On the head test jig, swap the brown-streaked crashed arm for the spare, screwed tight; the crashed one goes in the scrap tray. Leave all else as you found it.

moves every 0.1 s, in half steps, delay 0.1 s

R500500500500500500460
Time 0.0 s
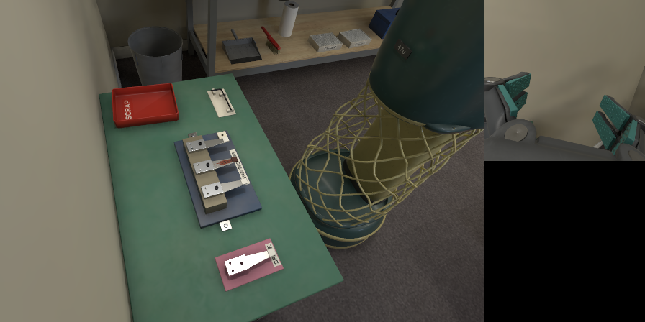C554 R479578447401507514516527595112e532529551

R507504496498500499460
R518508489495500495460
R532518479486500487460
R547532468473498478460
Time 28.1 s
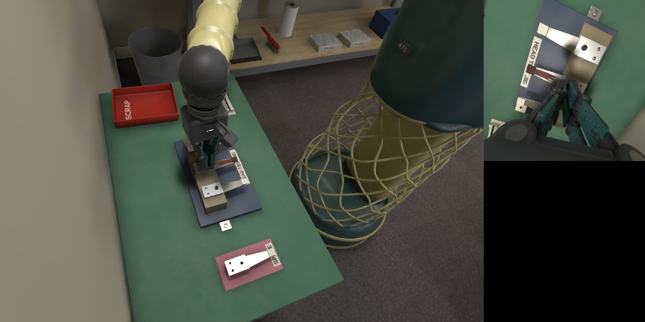C554 R495635351501600500416500446007e512580471

R492500486498398501500
R496498485499398502500
R498498484499400502500e503496487
R500498484498398501500e504504482
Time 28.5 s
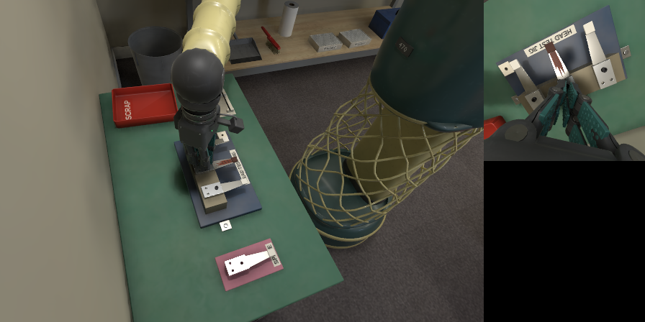C554 R493635348501600500476500403007e513578467

R504498482498396501500
R506498484498394501500
R508498483498394501500
R511498487500396500500e503502487
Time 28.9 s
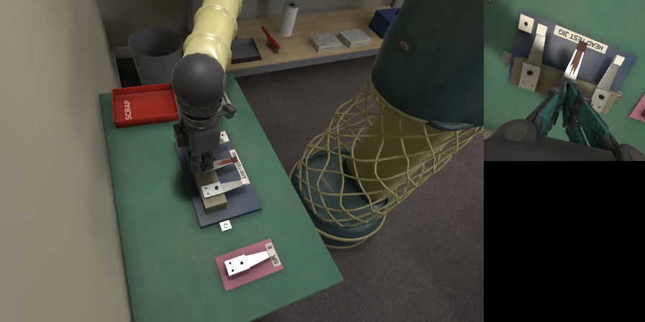C554 R494635345500600500550500414007e514578464

R511498489500398500500
R510498491498420499507
R505498496498458499500
R502500499
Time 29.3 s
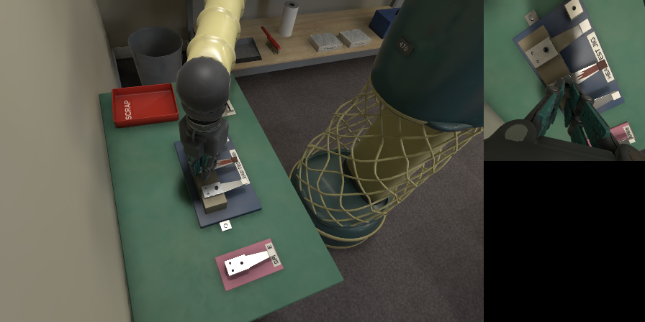C554 R496635343500600500592500461014e514578462

hold
R498500501500520500500
R495500504500560500500
R490498509500590500500e498502507
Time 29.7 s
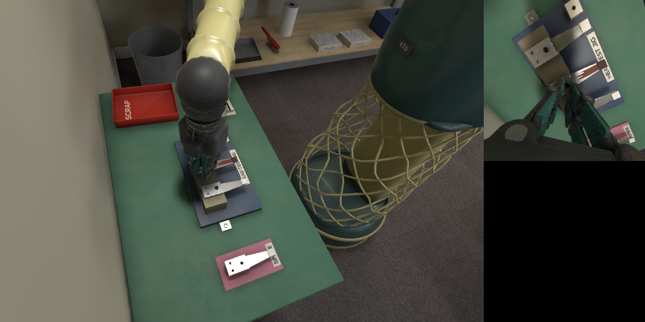C554 R496635343500600500591500458014e514578462

R491498511500602500500e498506507
R493498512500604500500e497508513
R495500514500604500500
R498502515500604500500
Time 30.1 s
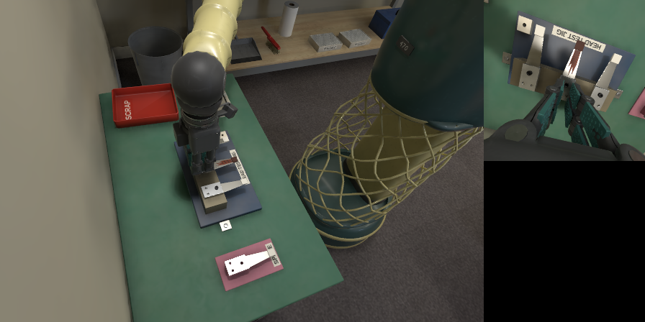C554 R494635346500600500530499405014e514578464

R498496515500602500500
R504500514499600498500e496506518
R508500512499598498500e497510511
R508500512502598499500e498504515
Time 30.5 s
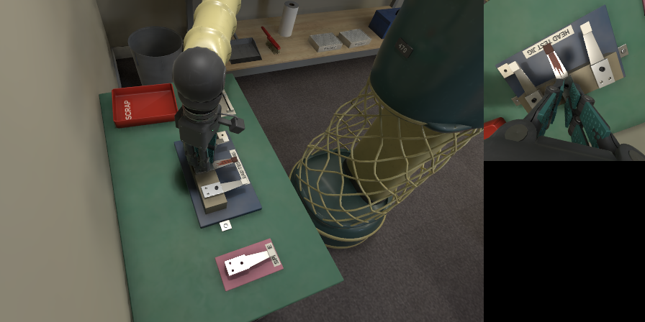C554 R494635349501600499456499410014e513579468

R509498510500600500500e497500513
R514502506500600500500e498510509
R514498505500598500500
R515502502499598498500
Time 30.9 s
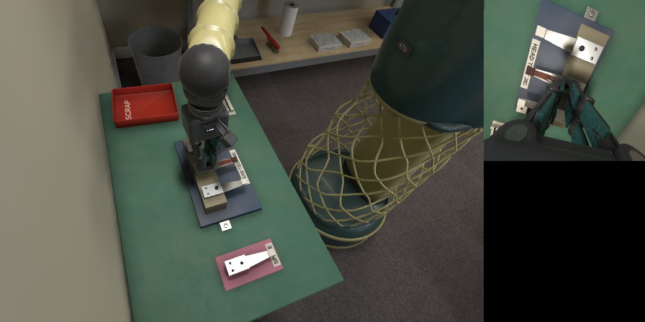C554 R496635351500600499407500465014e512580471

R515498500499600498500
R514498498500600500500e500502500
R514500496502598499500e501508498
R512502492502598499500e502506493
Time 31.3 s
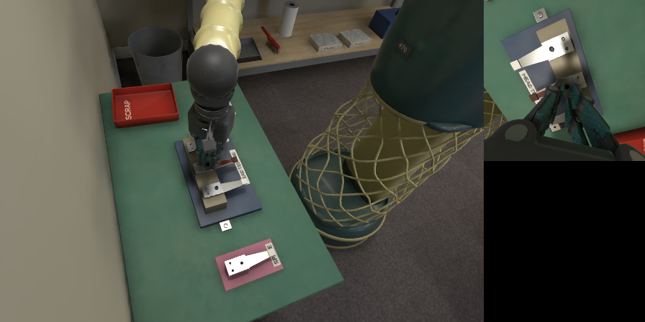C554 R499635351500600499404501529014e512580471

R512500491500600500500e502504491
R511500489500600500500e502504493
R509500487500598500500e503508489
R505502486500598500500
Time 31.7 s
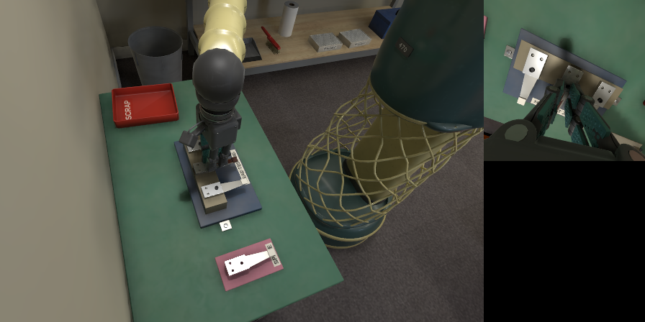C554 R501635349500600499458501591014e512581470

R502502485500600500500
R500502485500602500500
R496500486500602500500e504508484
R494500487500598500500
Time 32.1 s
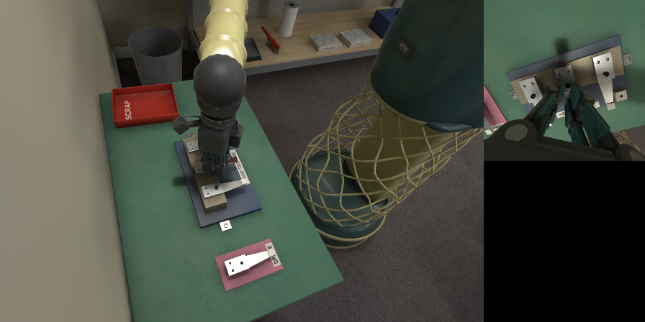C554 R502635346500600499532501595014e513582466

R495502491500568500500
R497500497500528500500
R500498500500506500500
hold
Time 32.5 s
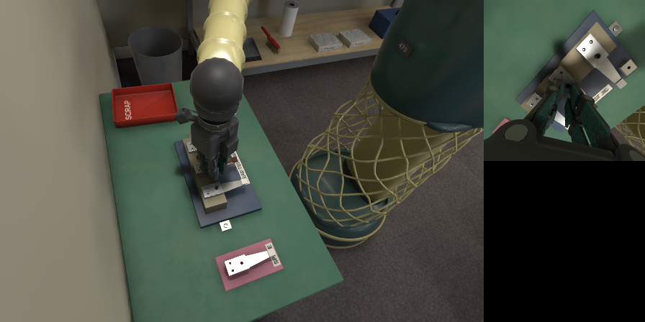C554 R501635344500600499567500575014e514583464

R500500500500500500493
hold
hold
R499498498
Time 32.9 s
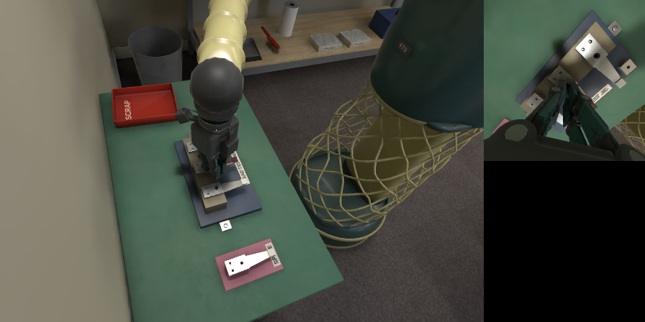C554 R501635344500600500567500574007e514583464

R499498498500498500500
R502498501498468501497
R506498507498428501500
R505498511500402500500e497498511
R502498514500396500500e496500518
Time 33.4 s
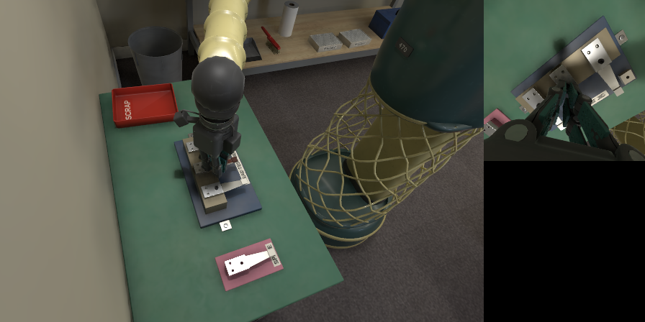C554 R502635345500600499546501589007e513582465

R499498513498396501500e496498516
R497498511499398502500e497494511
R494498510501398502500e497490513
R492498508500398500500e497490513
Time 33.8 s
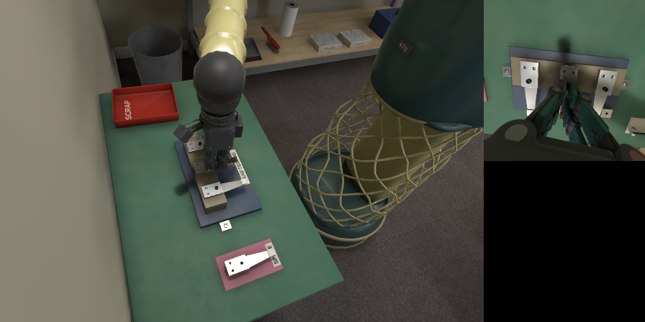C554 R502635348501600499481501598007e513582469

R489498507500398500500e498496509
R487498506499398502500e498496509
R486498502499400502500e499496504
R485498500499400502500e499496498
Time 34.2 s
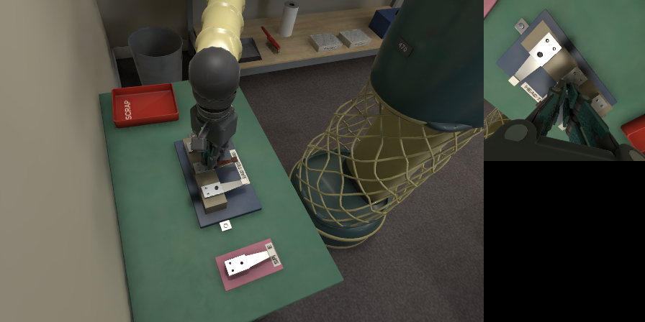C554 R500635351501600499414501550007e512581471

R486498495499400502500
R486496494499400502500
R487496491498398501500
R489496489498398501500e502500491
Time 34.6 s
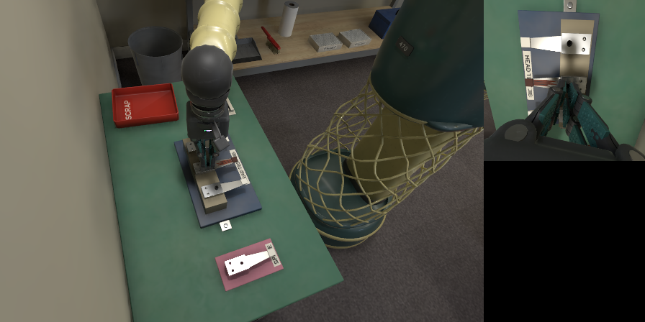C554 R497635352501600500402501478007e512580471

R490496486499400502500
R492496486499400502500
R495496483498400501500
R497496482498400501500
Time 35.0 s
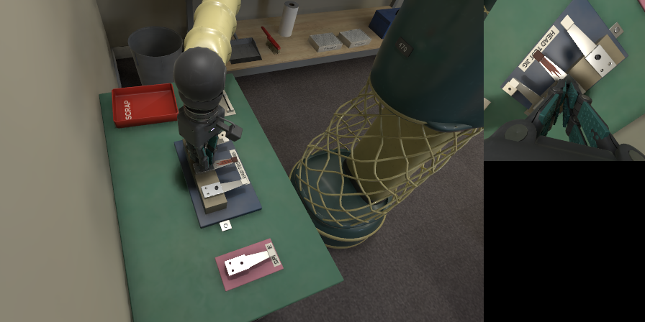C554 R494635350501600500444501417007e513579469

R501496481498398501500e504504484
R504496482498398501500
R505496482498396501500
R508496485498396501500
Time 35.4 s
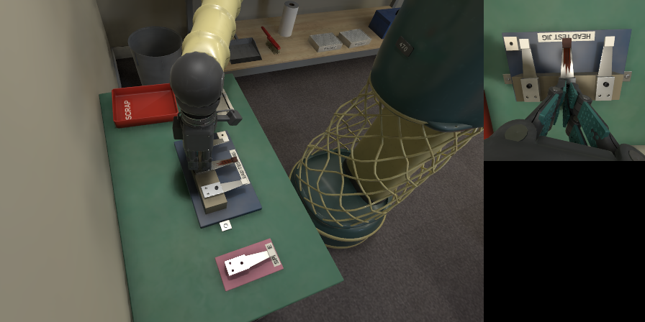C554 R493635347500600500516500401007e513579465

R511496487498396499500
R513496488499398498500e502500493
R512496491500408500507e502504493
R509496495500444500500
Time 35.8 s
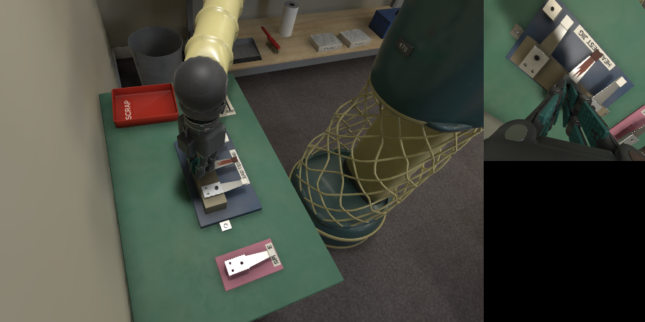C554 R495635344500600500581500441007e514577463

R504496499499480498500
R502500499
R498500499500508500500
R495500504500544500500
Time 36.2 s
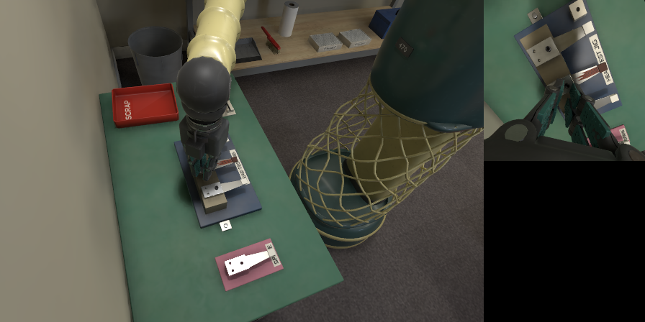C554 R496635343500600500593500463014e514578462

R491498506500582500500
R491498511500600500500e498504507
R493500512500602500500e497506511
R495500514500602500500e496504518
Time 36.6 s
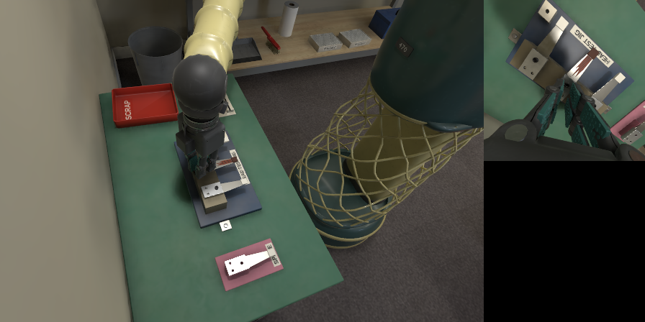C554 R494635344500600500563500422014e514578463

R496500516500604500500e496504516
R498496515500604500500e496504518
R504500514500600500500
R505502511500598500500
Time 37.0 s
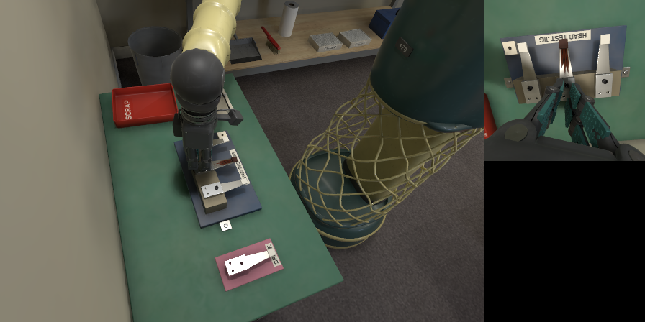C554 R493634347500600500499500400014e513579467

R507500511500600500500
R509500512499600498500
R513500509499598498500e497506513
R512500507500598500500e498508509
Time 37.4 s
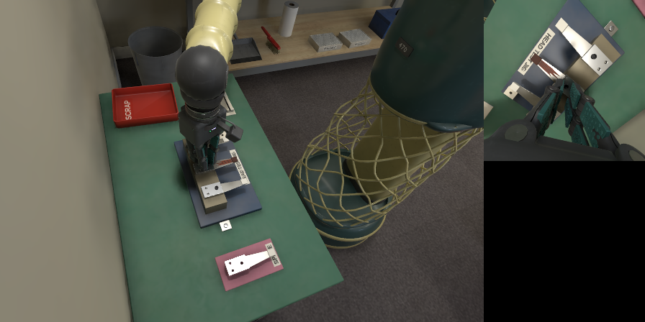C554 R495635350500600499425500434014e512578470

R513500503502600499500e501508502
R515498500499600498500e499504502
R516502500500598500500e500508500
R514500498500598500500
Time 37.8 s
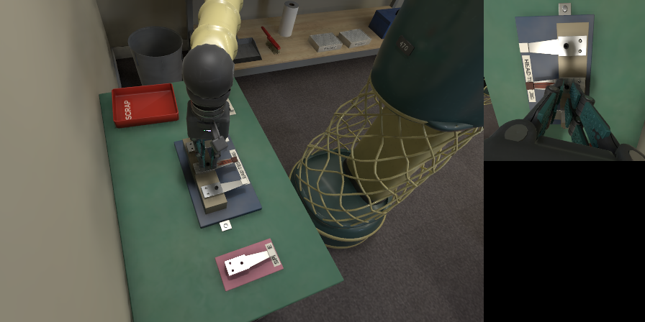C554 R498635351501600499400501503014e512580471

R512496492500600500500
R514504492502600499500
R511500489500598500500e502504491
R507500488500598500500e503510487
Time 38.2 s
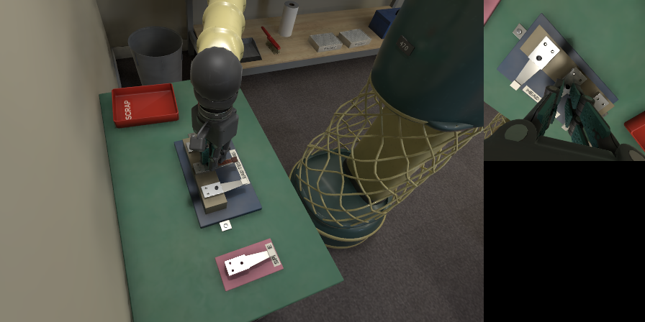C554 R501635350500600499429501570014e512580470

R505500486500600500500
R504500484500600500500
R502502485500602500500
R498500486500602500500e504508484
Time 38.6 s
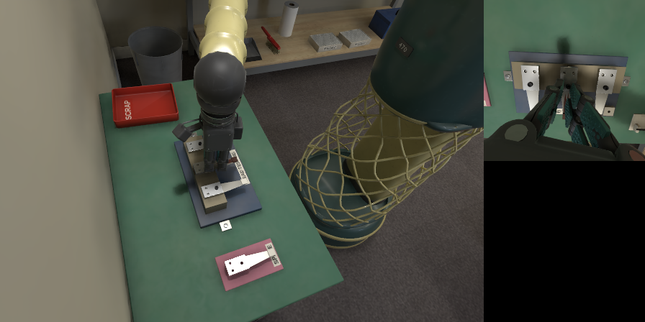C554 R502635347500600499496501600014e513581467

R494500487500600500500e505514486
R495502489500582500492e504508491
R496500495500544500500
hold
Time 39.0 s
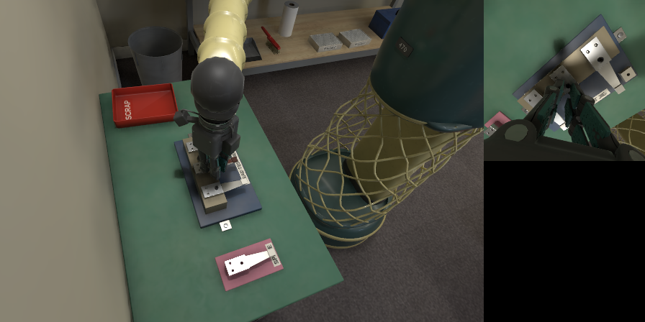C554 R501635344500600499562500578014e514583464

hold
R501498502498484501500
R504498505498444501500
R505498511501410502500
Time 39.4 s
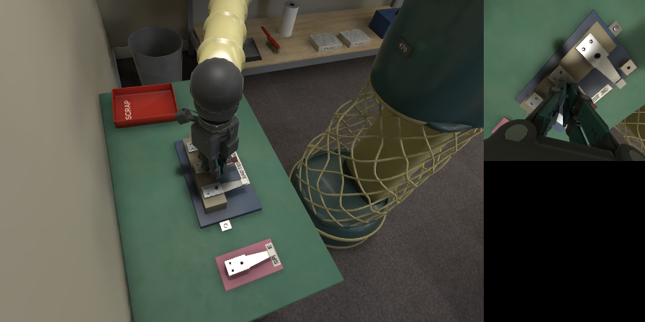C554 R501635344500600499564500577007e514583465

R504498514501396502500e496494516
R499498513500394500500e496496518
R497498513500396500500e497498511
R495498512500398500500e497496513
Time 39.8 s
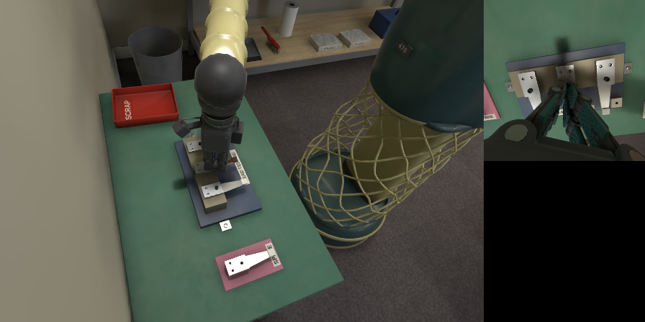C554 R502635347500600499498501600007e513582468

R492498510501398502500e497494513
R490498509499398502500e497490511
R489498505498398501500e498496509
R486498504500398500500e500498506
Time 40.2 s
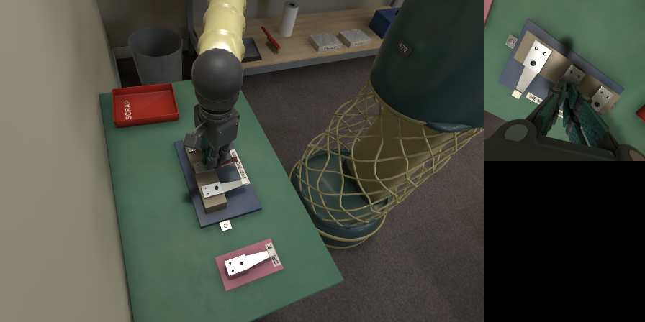C554 R501635350501600499430501571007e512581471

R486496502499398502500
R487496497499400502500
R486496495499400502500
R486496494498398501500e501496496
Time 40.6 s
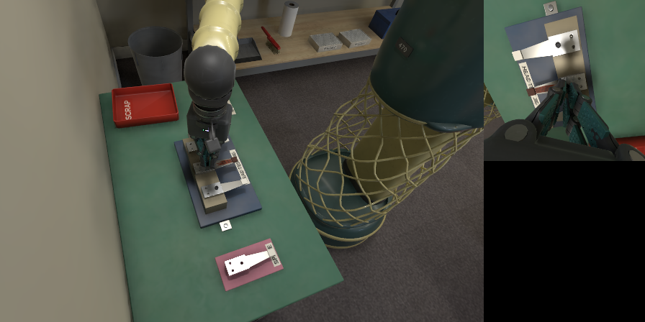C554 R498635352501600499400501505007e512580471

R487496491498398501500e501500489
R489496489499400502500e503500487
R492496486499400502500
R494496485498398501500
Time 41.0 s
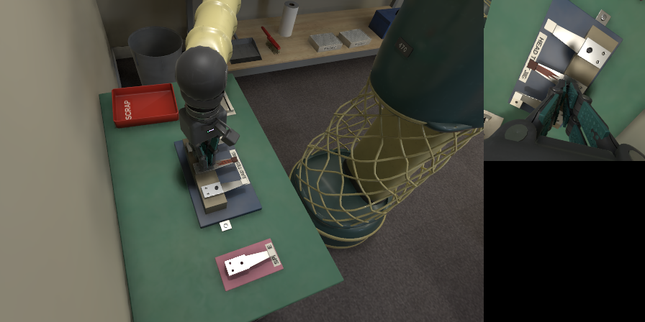C554 R495635351501600500424501435007e512580470

R495496483498398501500
R498496484498400501500e503500487
R502496483498398501500e503504489
R504496482498396501500
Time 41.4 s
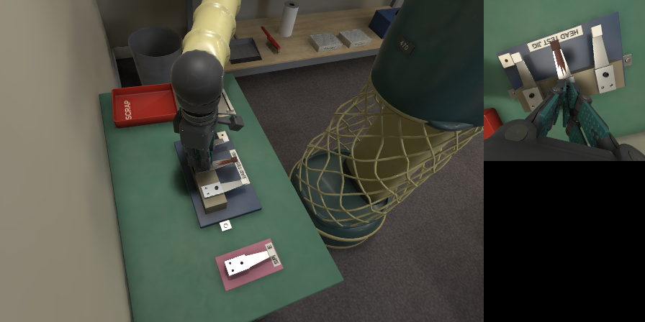C554 R493635348501600500489500401007e513578466

R506496484498394501500
R508496485498394501500
R511496487500398500500
R511496489500402500500e502500493
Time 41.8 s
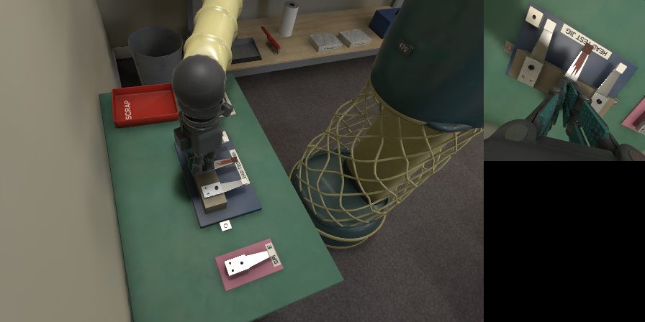C554 R494635345500600500563500422007e514577464

R511496493500428500500
R505496496499468498500
hold
R499496498498500501500
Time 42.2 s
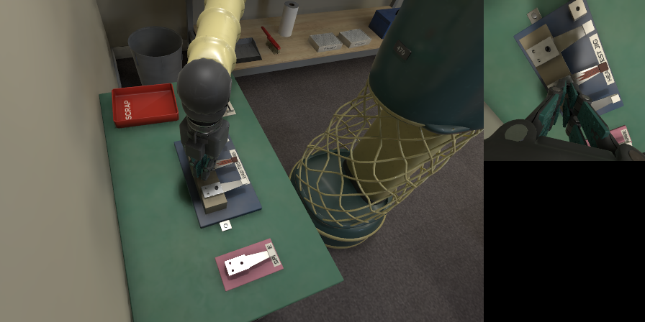C554 R496635343500600500593500462007e514577462

hold
R500500500500500500500
hold
hold
hold
